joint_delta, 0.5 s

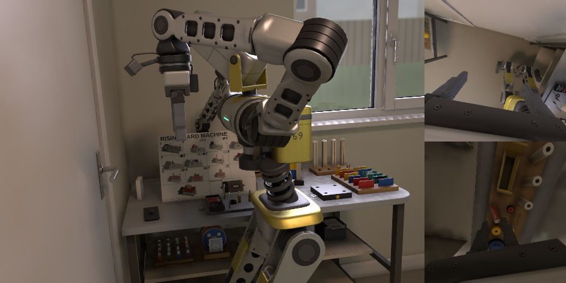R joints 25 114 -88 81 -42 42 -79, 112 -676 838, 0 0 -100, 40 -92 0, 26. L joints 7 121 29 120 -45 101 -139, 269 301 1179, 0 0 -100, 0 -100 0, 110. Torso joints 402. Base. Camera 301 1039 1293, -13 -97 -19, -99 15 -6

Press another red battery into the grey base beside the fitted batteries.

R502458475477506469495500 B500500500
